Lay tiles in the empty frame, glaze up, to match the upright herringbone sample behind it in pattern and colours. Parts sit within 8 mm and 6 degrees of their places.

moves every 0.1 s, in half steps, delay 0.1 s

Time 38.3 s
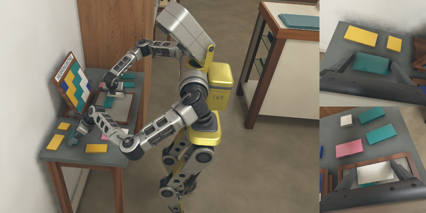C539 R447751578504582557600500494098e486687602 L405753486439579506509500600109e484704427

R500504500500500500508
hold
hold
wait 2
R500484500 L500484500
R503470503500500500503 L501468503
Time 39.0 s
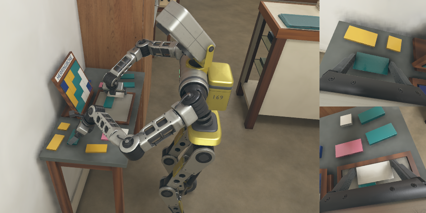C539 R447752577504582557600500494106e486687602 L406753486439579506509500600098e484704427

R509472521498496499500 L511462515
R519480546498494499500 L524470531
R532490572498490499500 L538476551
R540498591498488499500 L550484564500498500500
R541500593497488501500 L559492574
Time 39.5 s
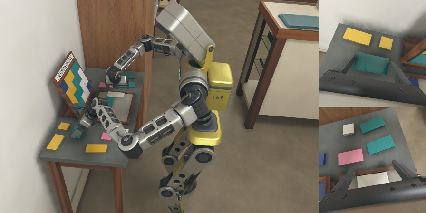C539 R451746587501583556600499499109e492683613 L410745492439579506509500600098e482703428

R538500585497488501500 L562498578
R529506565500490500500 L563500580
R518512541500492500500 L565502581
R509512521 L565502581500498500500e484498563
L565500581e475474565
